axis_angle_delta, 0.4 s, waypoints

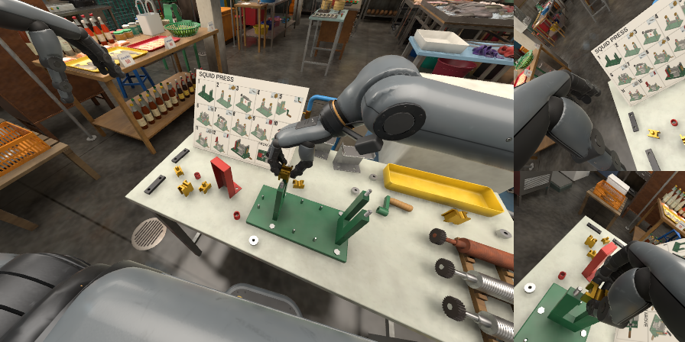R 386 16 1011, -10 2 -99, 15 99 1, 18, tips 17 31 123, 25 65 124, 6 65 124, -14 60 121. L 395 435 1159, 0 0 -100, -100 0 0, 96, tips 17 13 122, 29 -106 123, 6 -107 125, -18 -107 121. Base. Head 14 50. Camera 125 19 1312, 62 16 -77, 25 -97 0

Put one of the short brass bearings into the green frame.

right position: 0.0 -0.1 -3.6; rotation: 0.54 0.80 0.24 1.9; gripper: 0.3; thumb: 0.2 1.8 -0.6; index: -0.1 -1.2 -0.4; middle: 0.0 -0.8 -0.3; ring: 0.0 0.1 0.0
left position: 0.0 0.0 0.0
base: 0.0 0.0 0.0
